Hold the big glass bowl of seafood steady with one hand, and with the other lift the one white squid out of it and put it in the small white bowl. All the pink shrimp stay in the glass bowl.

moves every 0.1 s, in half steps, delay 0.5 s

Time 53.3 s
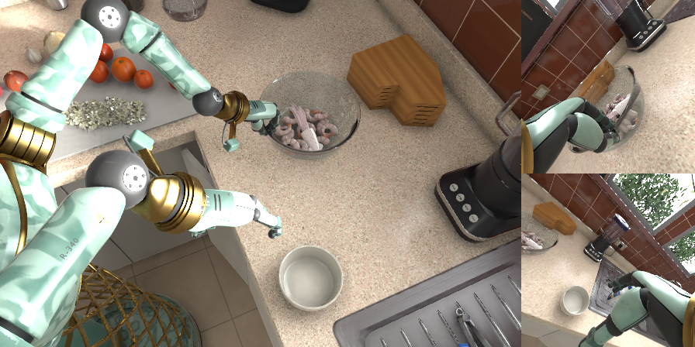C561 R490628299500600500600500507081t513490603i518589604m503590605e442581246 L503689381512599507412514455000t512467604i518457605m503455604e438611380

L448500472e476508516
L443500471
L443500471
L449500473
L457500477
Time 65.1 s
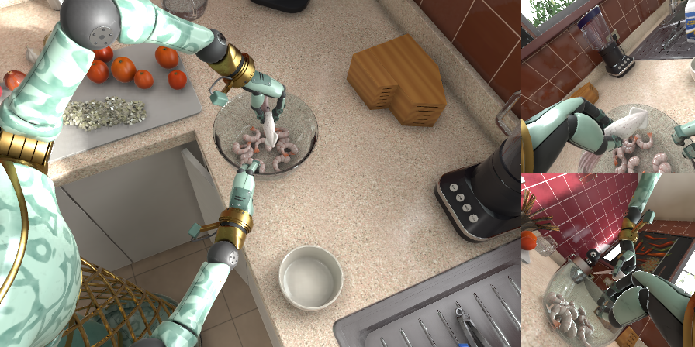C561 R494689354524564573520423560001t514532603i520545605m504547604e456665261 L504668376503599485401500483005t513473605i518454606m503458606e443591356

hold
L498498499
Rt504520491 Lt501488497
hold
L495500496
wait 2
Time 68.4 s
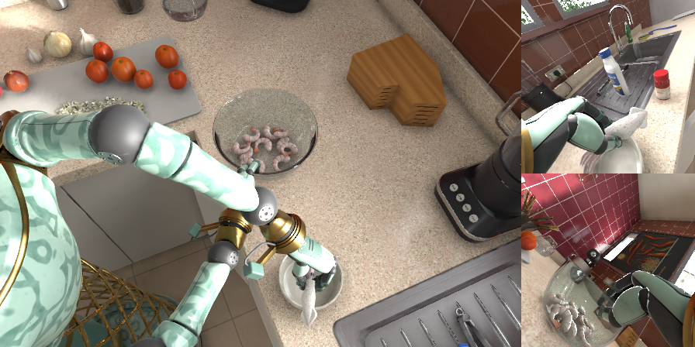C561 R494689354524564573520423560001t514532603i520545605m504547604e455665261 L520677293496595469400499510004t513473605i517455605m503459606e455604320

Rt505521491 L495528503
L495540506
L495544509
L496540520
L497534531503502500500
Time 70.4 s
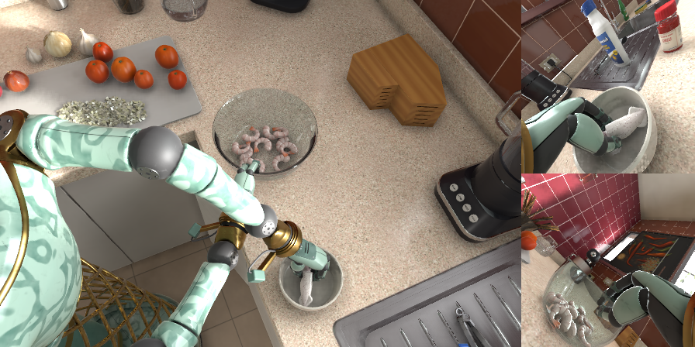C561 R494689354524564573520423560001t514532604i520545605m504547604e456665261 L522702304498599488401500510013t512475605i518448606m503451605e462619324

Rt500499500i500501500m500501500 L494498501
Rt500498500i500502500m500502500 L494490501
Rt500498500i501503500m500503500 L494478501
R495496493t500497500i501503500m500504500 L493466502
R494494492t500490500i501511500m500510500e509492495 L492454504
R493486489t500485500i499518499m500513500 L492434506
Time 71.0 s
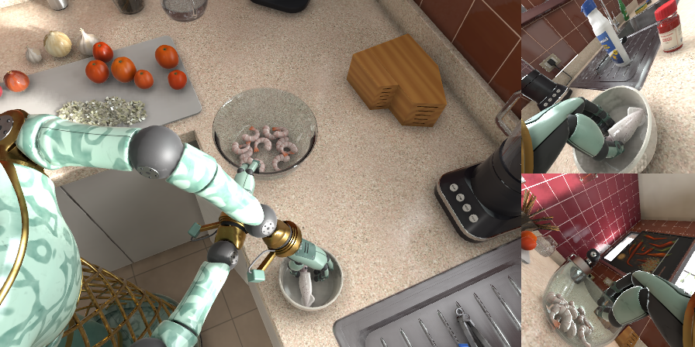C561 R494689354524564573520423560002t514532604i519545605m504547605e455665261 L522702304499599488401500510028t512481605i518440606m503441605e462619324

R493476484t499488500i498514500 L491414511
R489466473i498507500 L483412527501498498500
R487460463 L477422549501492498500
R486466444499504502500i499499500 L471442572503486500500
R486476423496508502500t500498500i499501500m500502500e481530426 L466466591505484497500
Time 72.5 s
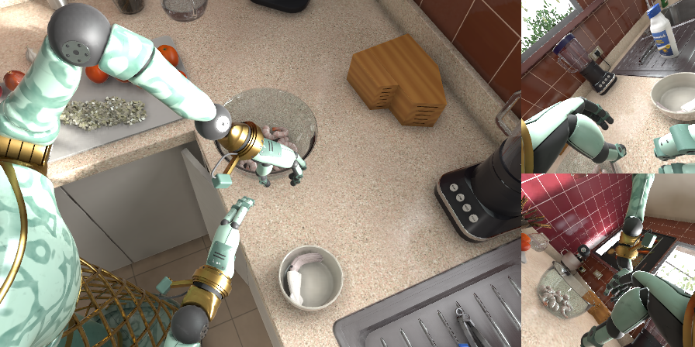C561 R489676318531568566529427561081t513493604i518586605m504587606e447674225 L507670342506600494401506486036t512485604i518436606m503437605e443588348

L450516539507484498500e476518535
L465510526506488499500
R497500497 L480506512
hold
hold
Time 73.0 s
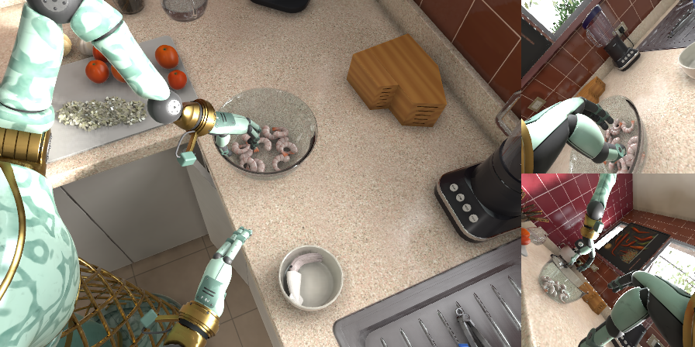C561 R487674305534570563533429562081t513489603i518588605m504590605e442671214 L487674362512599502408511463036t512485605i518436606m503437605e431589367

hold
hold
hold
R498500499 L497498500
R500502500 L499498502
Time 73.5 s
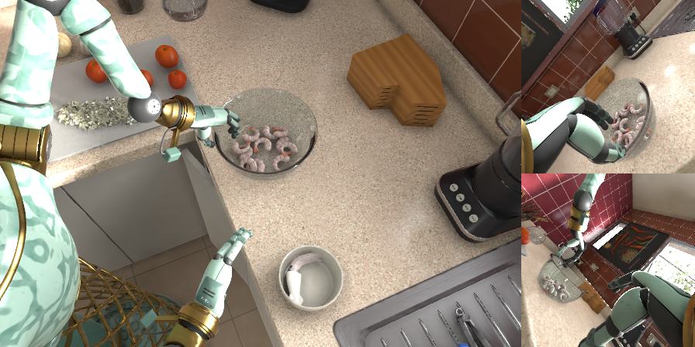C561 R487674304535570562533429562081t513489603i518588605m504590605e442671214 L479677368512599506412514455036t512485605i518436606m503437605e426592373

hold
hold
L493514499t500499500i500501500
L487530500t500495500i500505500m500505500
L486542501498502499500t500494500i500506500
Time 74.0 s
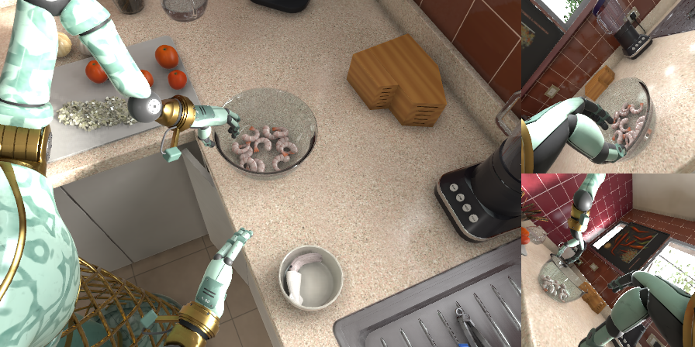C561 R488674304535570562533429562081t513489603i518588605m504590605e442671214 L479677369512599506412514455036t512485605i518436606m503437605e426592373

L489546501i500506500m500505500
L494540501t500496500i500506500m500506500
L498528499t500496500i500506500m500505500
L498512499t500496500i500507500m500506500
Lt500496500i500507500m500506500
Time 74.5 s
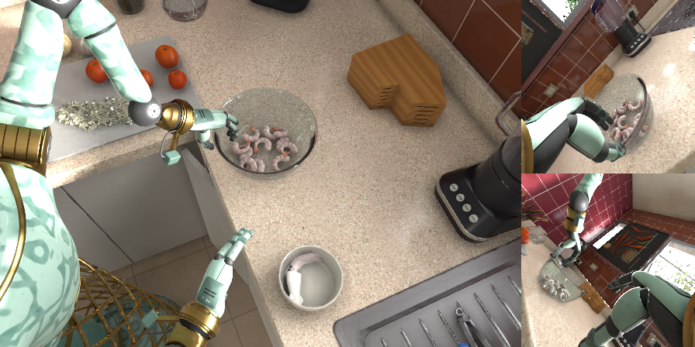C561 R488675304535570562533429562081t513489603i518588605m504590605e442672214 L478681369512599506411514456031t512483605i518439606m503439605e427595375

Lt500496500i500507500m500506500
Lt500495500i500507500m500506500
Lt500495500i500507500m500506500
Lt500495500m500506500
Lt500495500i500503499m500501499
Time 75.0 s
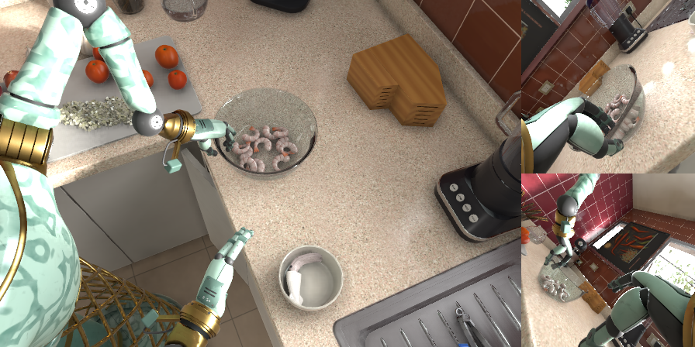C561 R488675305535570562533429562081t513489603i518588605m504590605e442672214 L477689370513599506411514456018t513477605i518447606m503446606e431604380

L497500497t500497499i500502499m500501499
L500500497t501490496i499508497m501504498
L507500501t502481492i498515494m501508497
L516500506t504473487i498518491m501509496
L528498513
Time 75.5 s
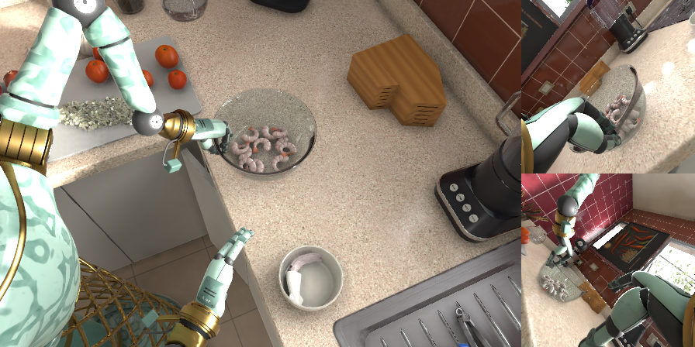C561 R488675305535570562533429562081t513489603i518588605m504590605e442672214 L478689370513599506411514456002t513471605i518457606m503456606e430603380

L537500518t504472487
L545500522
L552500525m500507496
L555500525
L553500524
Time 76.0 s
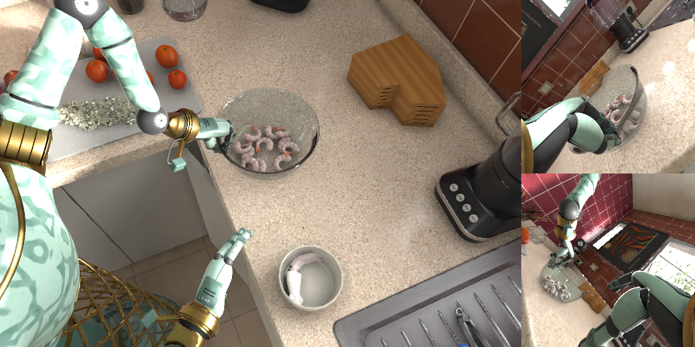C561 R487675305535570562533429562081t513489603i518588605m504590605e442672214 L480689371513599506411514456000t512470604i518460605m504458605e431603379

L546500523
L537500518
L524500512
L515500507
L507500504
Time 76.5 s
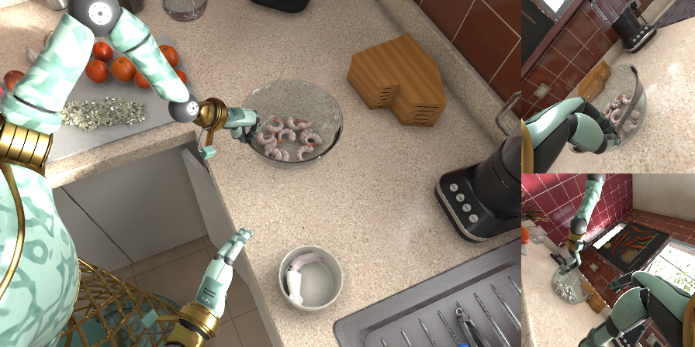C561 R488675304535570562533429562081t513489603i518588605m504590605e442672214 L493689377513599506411514456000t512470604i517460605m503458605e437604376

hold
hold
Lt503478490i498514493m501506497
Lt501491497i500506498m500502499
Lt500501500i499500500m500499500
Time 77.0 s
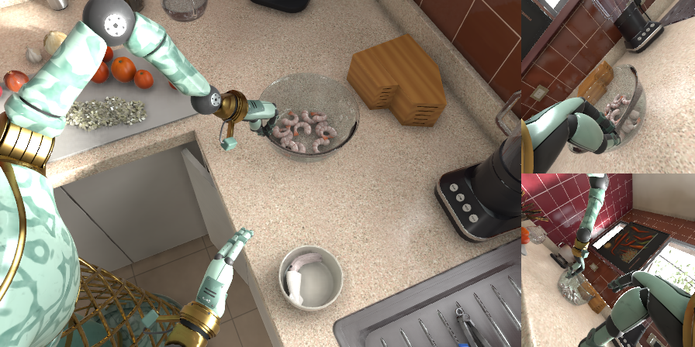C561 R488675305535570562533429562081t513489603i518588605m504590605e442672214 L503689382513599506411514456000t512470604i517460605m503458605e442606373

Lt500502500i499499500m500498500
Lt500503500i500497500m500497500
Lt500504500i500495501m500496500
Lt500511500i501483500m500488500
Lt500515500i500475499m500486500
Lt501510500i500479499m500485500
Li500489499
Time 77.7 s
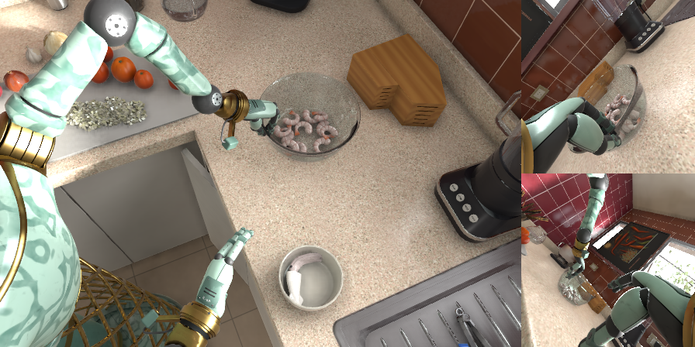C561 R488675305535570562533429562081t513489603i518588605m504590605e442672214 L503689382513599506411514456002t512471605i518458605m503456605e442606373

Li500498500
hold
Lt500499500i500501500
L496498499i500501500
hold
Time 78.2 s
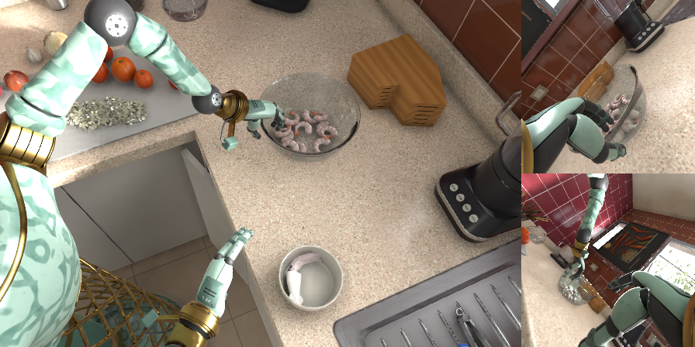C561 R488675305535570562533429562081t513489603i518588605m504590605e442672214 L503690382513599506411514456032t512485605i518438605m503442605e442606373

L497496497
L497492497
L495482496
L495470496e494480492
L493456496500504500500
L490444494500508503500t500504500i500497500m500496500
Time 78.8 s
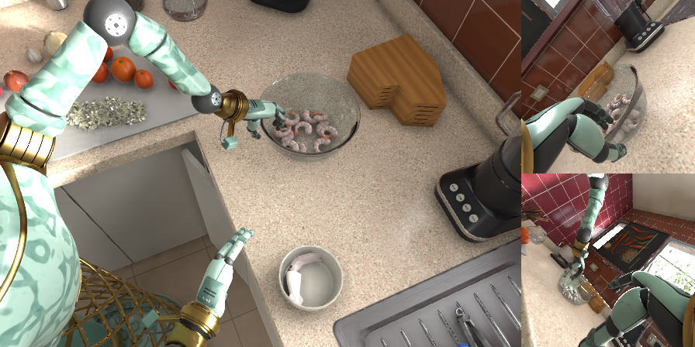C561 R488675305535570562533429562081t513489603i518588605m504590605e442672214 L503689382513599506411514456036t513485605i518436605m503437605e442606373

L485444490500518503500t500512500i500488500m500488500
L480448486499528504500t500520500i500480500m500480500
L479452485499532504500t500522498i500479499m500478500
L479454485501532506500t500516498
L480456486501532506500i500493499
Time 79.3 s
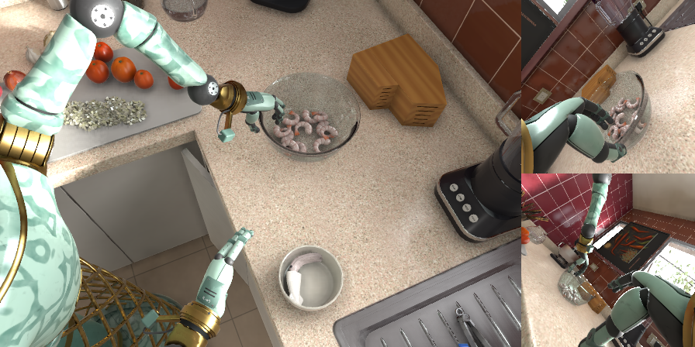C561 R488675305535570562533429562081t513489603i518588605m504590605e442672214 L502683382513599506411514457036t513485605i518436605m503437605e440601372

L482458487499530504500
L483468489499524504500
L488480493500516503500
L494490495
hold
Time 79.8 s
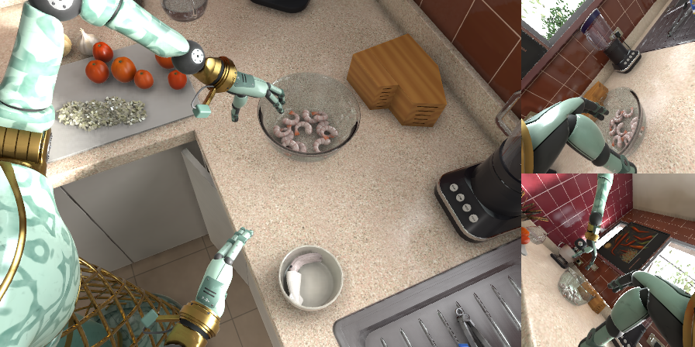C561 R488675305535570562533429562081t513489603i518588605m504590605e442672214 L498669378510599502402510481081t513507604i518413605m503413605e430590368

hold
L497498497500500500500
hold
hold
hold
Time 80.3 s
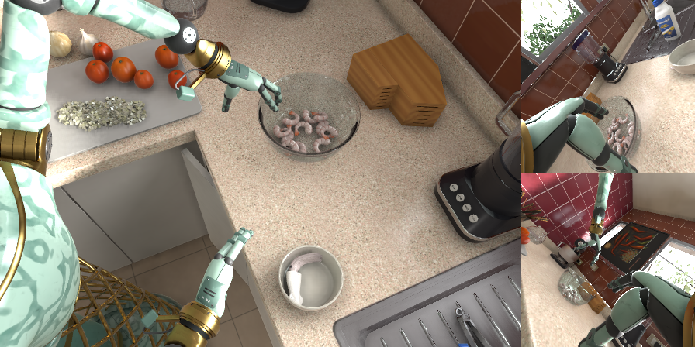C561 R488675305535570562533429562081t513489603i518588605m504590605e442671214 L494661376507600500400507500081t513511603i518412605m503411605e425587367

hold
hold
hold
hold
hold
hold
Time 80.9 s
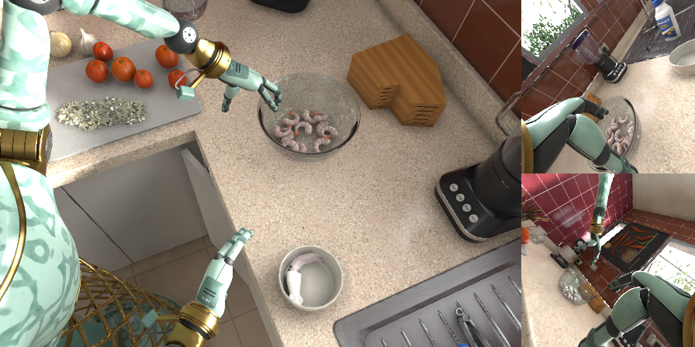C561 R488675305535570562533429562081t513489603i518588605m504590605e442671214 L494661376507600500400507500081t513511603i518412605m503411605e425587367

hold
hold
hold
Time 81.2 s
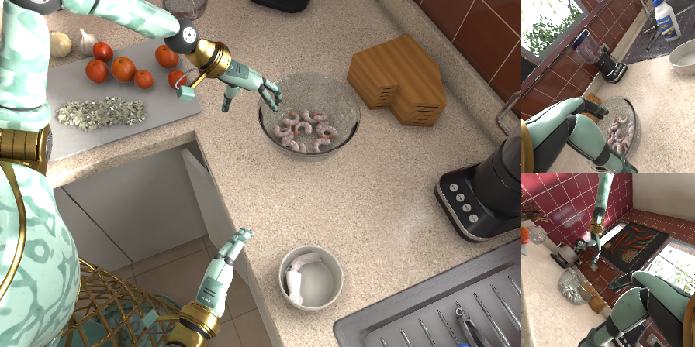C561 R488675305535570562533429562081t513489603i518588605m504590605e442671214 L494661376507600500400507500081t513511603i518412605m503411605e425587367

hold
hold
hold
hold
hold
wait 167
done
